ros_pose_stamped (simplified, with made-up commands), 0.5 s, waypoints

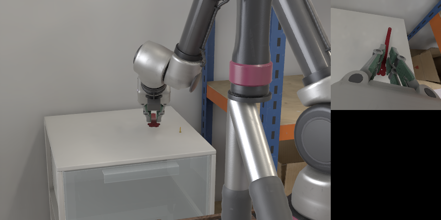R 821 116 56, 68 -18 -71, -26 -97 -1, 14. Camera -543 482 503, 92 -27 -30, -28 -96 0
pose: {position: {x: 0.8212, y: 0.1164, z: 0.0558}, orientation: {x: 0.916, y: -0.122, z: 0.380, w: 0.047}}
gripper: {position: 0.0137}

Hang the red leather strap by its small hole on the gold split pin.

pose: {position: {x: 0.8203, y: 0.0861, z: 0.0524}, orientation: {x: 0.922, y: -0.064, z: 0.382, w: 0.024}}
gripper: {position: 0.0117}
